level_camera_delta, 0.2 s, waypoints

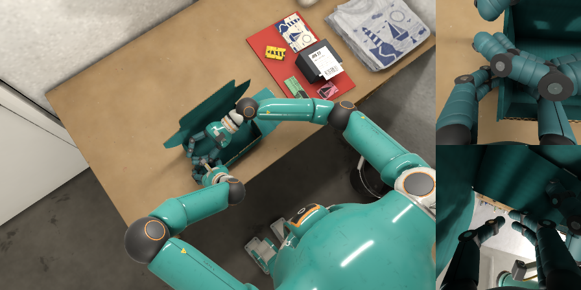R -79 1005 220, -74 35 -58, 68 44 -59, 8, tips 0 -14 145, 12 9 145, -12 13 147. L -48 1072 200, -39 80 45, 77 1 64, 11, tips 0 11 142, 12 -16 145, -12 -16 145. Base. Camera 1112, 0 97 25, 100 0 0

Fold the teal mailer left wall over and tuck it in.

R499514503502500499513t500500500i500524506m500500500 L501503501500500499490t500480488i500516495m500518493
